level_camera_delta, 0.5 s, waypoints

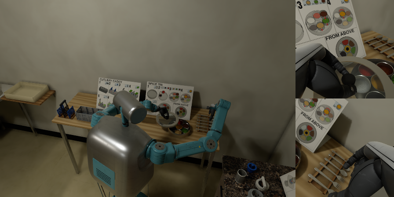R 443 971 1109, -17 98 3, 20 0 98, 39, tips 15 9 124, 15 84 126, 6 44 74. L 139 1075 1228, 54 79 -28, -45 -1 -90, 11, tips 15 -28 124, 15 -63 125, 7 -45 63. Base. Camera 1194, -1 59 81, 100 2 0

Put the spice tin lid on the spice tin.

R500500500500501500501t500499500i500501500m500500500 L594521465500535499489t502477493i504522492m500500500 B500499500
